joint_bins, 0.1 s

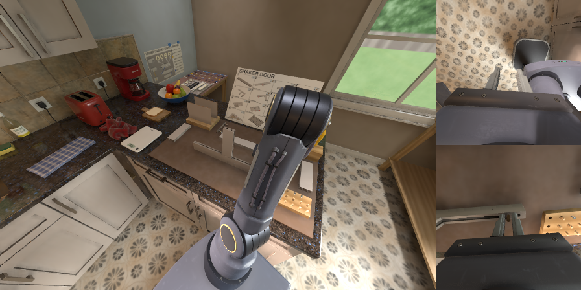R joints 17 4 -53 113 -5 46 10, 177 -529 1001, 0 0 -100, -97 -26 0, 14. L joints -9 -31 -15 127 -28 82 0, 200 329 1127, 0 0 -100, 0 -100 0, 36. Torso joints 576. Base. Head -46 45. Camera 27 -59 1593, 49 -51 -70, -72 -69 0

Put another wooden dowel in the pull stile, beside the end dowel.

128 128 128 128 128 128 128 50 128 128 128 128 128 128 128 83 128 128 128 128 128 128
